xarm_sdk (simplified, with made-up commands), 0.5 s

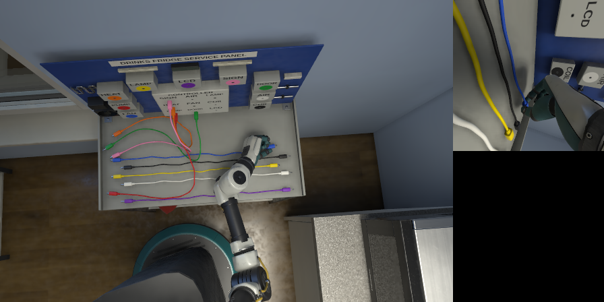R 416 -499 22, -10 -78 -62, 99 -12 0, 2, tips 15 34 125, 16 59 126, 7 44 74, -10 40 66, -22 39 59. Base. Camera 236 -290 1270, 17 -6 -98, -32 -95 0
arm.set_servo_cartesian([415.8, -499.3, 22.4, -179.9, 51.9, 83.2])
arm.set_gripper_position(18)
arm.move_thumb(14.7, 34.3, 125.4)
arm.move_index(15.5, 58.9, 126.4)
arm.move_middle(6.6, 43.7, 73.7)
arm.move_ring(-10.0, 40.3, 66.0)
arm.move_little(-21.7, 39.2, 59.1)
base.move(0.0, 0.0, 0.0)

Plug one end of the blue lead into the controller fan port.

arm.set_servo_cartesian([443.8, -446.6, 73.0, -178.9, 50.3, 108.0])
arm.set_gripper_position(0)
arm.move_thumb(16.3, 50.8, 119.1)
arm.move_index(18.1, 42.5, 120.3)
arm.move_middle(6.6, 43.8, 68.1)
arm.move_ring(-10.0, 40.2, 61.2)
arm.move_little(-20.1, 40.2, 54.6)
